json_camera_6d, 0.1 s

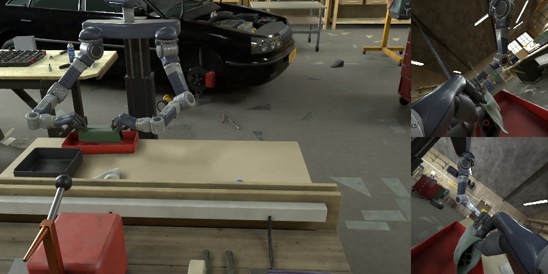R -605 -45 2012, 72 57 40, 68 -70 -21, 0, tips 14 38 125, 21 50 125, 7 49 126, -10 43 56, -22 42 51. L -453 -47 2015, -76 49 42, 61 76 22, 0, tips 14 -33 124, 23 -44 124, 6 -45 125, -10 -43 56, -22 -41 51. Base. Camera 1744, -1 -90 -43
{"right": {"position": [-0.605, -0.045, 2.012], "rotation": [-0.158, -0.418, 0.895, 0.680, -0.703, -0.209], "gripper": 0.000, "thumb": [0.014, 0.038, 0.125], "index": [0.021, 0.050, 0.125], "middle": [0.007, 0.049, 0.126], "ring": [-0.010, 0.043, 0.056], "little": [-0.022, 0.042, 0.051]}, "left": {"position": [-0.453, -0.047, 2.015], "rotation": [0.213, -0.421, 0.882, 0.610, 0.763, 0.217], "gripper": 0.000, "thumb": [0.014, -0.033, 0.124], "index": [0.023, -0.044, 0.124], "middle": [0.006, -0.045, 0.125], "ring": [-0.010, -0.043, 0.056], "little": [-0.022, -0.041, 0.051]}, "base": [0.000, 0.000, 0.000]}

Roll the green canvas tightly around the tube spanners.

{"right": {"position": [-0.605, -0.043, 2.013], "rotation": [-0.160, -0.416, 0.895, 0.681, -0.703, -0.206], "gripper": 0.000, "thumb": [0.018, 0.067, 0.112], "index": [0.019, 0.034, 0.118], "middle": [0.005, 0.037, 0.119], "ring": [-0.011, 0.043, 0.055], "little": [-0.021, 0.041, 0.051]}, "left": {"position": [-0.453, -0.046, 2.017], "rotation": [0.213, -0.420, 0.882, 0.610, 0.762, 0.216], "gripper": 0.000, "thumb": [0.019, -0.070, 0.105], "index": [0.017, -0.029, 0.115], "middle": [0.003, -0.029, 0.113], "ring": [-0.010, -0.043, 0.056], "little": [-0.021, -0.041, 0.052]}, "base": [0.000, 0.000, 0.000]}
